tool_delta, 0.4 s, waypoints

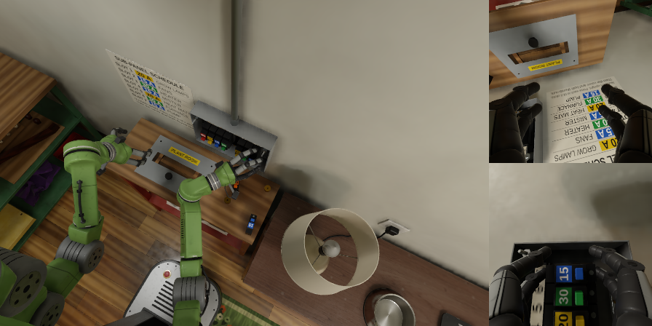R 78 883 380, 88 -2 48, 2 100 1, 55, tips 18 -36 147, 18 35 147, -18 43 147, -18 -42 147. L -341 856 416, 16 82 54, -80 -22 56, 91, tips 18 53 146, 18 -53 147, -18 -53 147, -18 54 147. Base. Camera 1972, 4 92 39, 100 -4 0

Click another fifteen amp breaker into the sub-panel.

R492498514500500500499t500500500i500500500m500455487r500544487 L500500500500500500501t500500500i500500500m500501500r500499500 B500500500
